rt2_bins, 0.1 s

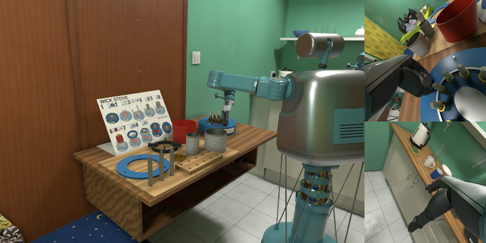R 424 -521 283, 0 0 -100, 88 -48 0, 96, tips 15 -12 123, 21 106 124, 4 106 125. L 408 353 82, -1 0 -100, 91 -41 -1, 24, tips 14 -26 125, 21 -65 126, 3 -65 125. Base. Camera -1010 933 538, 94 -21 -29, -21 -98 2

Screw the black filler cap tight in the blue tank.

0 128 128 128 128 128 128 0 128 128 128 128 128 128 128 128 128 128 128 128 128 128 120 189 129 129 128 128 126 128 128 127 127 128 128 128
